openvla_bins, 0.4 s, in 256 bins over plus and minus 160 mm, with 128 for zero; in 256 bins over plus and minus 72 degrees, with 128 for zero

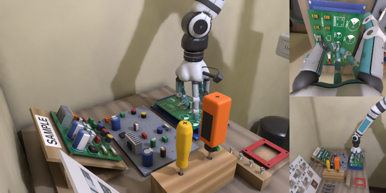R 153 18 757, 3 89 46, -95 -12 28, 10, tips 0 -13 146, 89 -29 145, 7 10 146, -8 11 146, -89 -29 145. Base. Camera 420, -3 -89 -45

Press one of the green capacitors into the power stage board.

128 130 130 128 128 128 0 128 128 128 128 128 128 128 128 128 128 128 128 128 128 128 128 128 128
